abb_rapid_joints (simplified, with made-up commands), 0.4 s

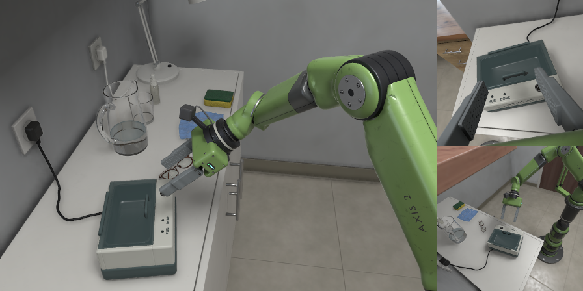R joints 19 43 89 55 58 49, 565 -22 195, 53 57 -63, 73 -68 0, 70. Camera 97 335 725, 53 -58 -61, -74 -67 0
MoveAbsJ [19.5,43.1,88.6,54.7,57.6,48.6], v10, fine, tool0;
g_MoveTo 70.3;

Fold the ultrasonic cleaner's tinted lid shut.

MoveAbsJ [19.8,42.6,88.6,53.8,58.3,49.0], v20, fine, tool0;
